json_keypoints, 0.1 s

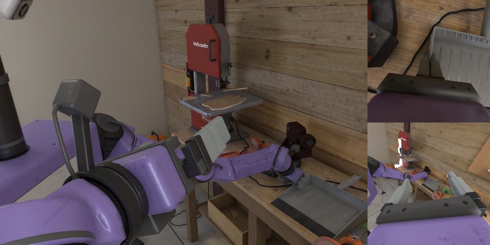R 405 -64 558, 13 99 -7, 91 -9 41, 94. L 588 716 23, 40 45 -80, 74 -67 -1, 7. Camera 518 -371 714, -31 88 -37, 95 30 -7
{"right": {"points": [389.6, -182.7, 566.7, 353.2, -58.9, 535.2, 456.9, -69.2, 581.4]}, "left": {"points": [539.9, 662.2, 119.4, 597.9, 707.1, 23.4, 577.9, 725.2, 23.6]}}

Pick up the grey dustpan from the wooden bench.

{"right": {"points": [389.4, -183.1, 566.6, 353.0, -59.3, 535.1, 456.7, -69.5, 581.3]}, "left": {"points": [537.4, 662.6, 141.2, 592.8, 709.6, 45.2, 577.9, 723.0, 45.2]}}
